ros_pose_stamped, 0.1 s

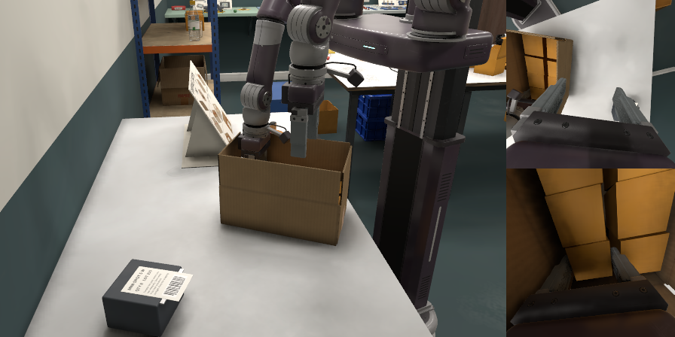R 426 -10 852, 1 0 -100, 71 71 0, 72. L 449 266 1059, -1 0 -100, 71 71 -1, 88. Base. Camera 892 973 1397, -38 -82 -43, -91 42 -1
right_pose: {position: {x: 0.4257, y: -0.0104, z: 0.8520}, orientation: {x: 0.382, y: 0.924, z: 0.000, w: 0.005}}
right_gripper: {position: 0.0715}
left_pose: {position: {x: 0.4488, y: 0.2663, z: 1.0593}, orientation: {x: -0.382, y: -0.924, z: 0.003, w: 0.002}}
left_gripper: {position: 0.0876}
base: {forward: 0.0000, left: 0.0000, turn_left: 0.000}

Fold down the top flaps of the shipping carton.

right_pose: {position: {x: 0.4273, y: -0.0105, z: 0.8821}, orientation: {x: 0.382, y: 0.924, z: -0.001, w: 0.005}}
left_pose: {position: {x: 0.4490, y: 0.2663, z: 1.0593}, orientation: {x: -0.382, y: -0.924, z: 0.003, w: 0.002}}
